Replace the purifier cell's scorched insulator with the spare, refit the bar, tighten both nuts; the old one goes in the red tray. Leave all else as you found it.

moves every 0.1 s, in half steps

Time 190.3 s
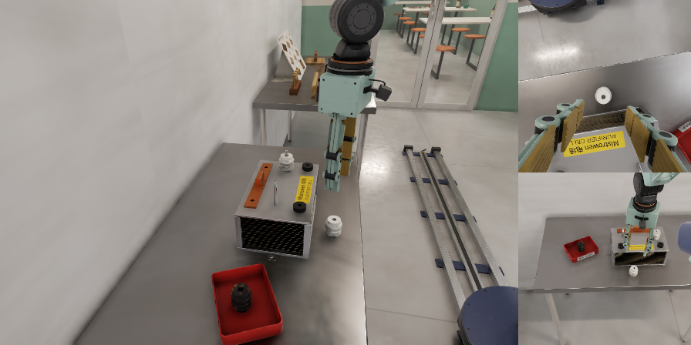C530 R545607421500600499450499413068e628434425

R503618503503478497500
R501590498503482499500
R498564499502488501500
R501530498
R500508500
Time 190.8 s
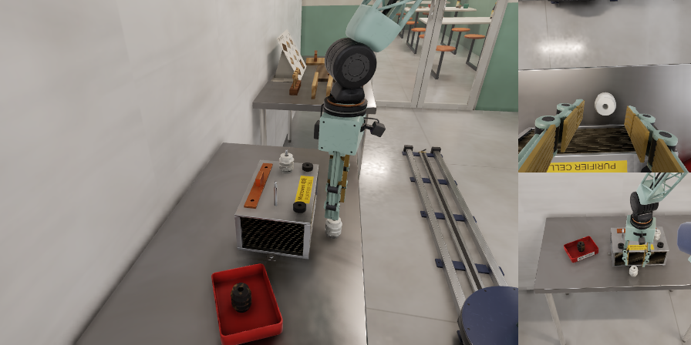C530 R546625421500600500461500408068e616446424

R500502500
hold
R500504500
R503518499
R506538496
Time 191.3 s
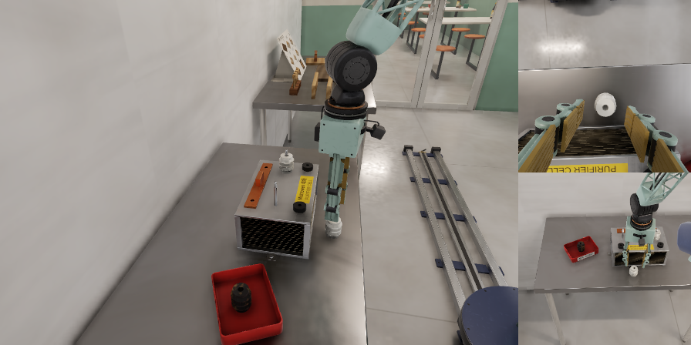C530 R546626421500600500461500408068e616446423

R505556498
R503560499
R500556500
R500546500
R500526500
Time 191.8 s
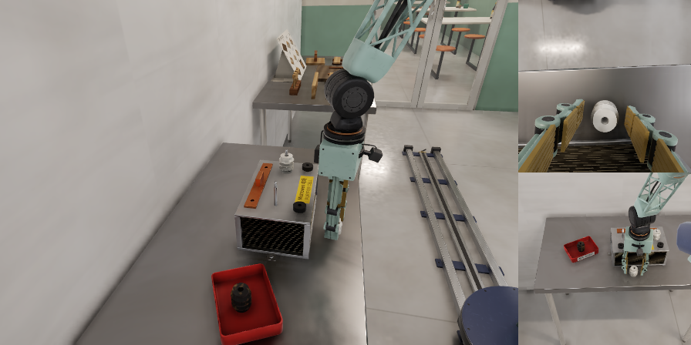C530 R547641420500600500461501408068e608455423

R500510500
hold
R498500499500500500462
hold
R500498500
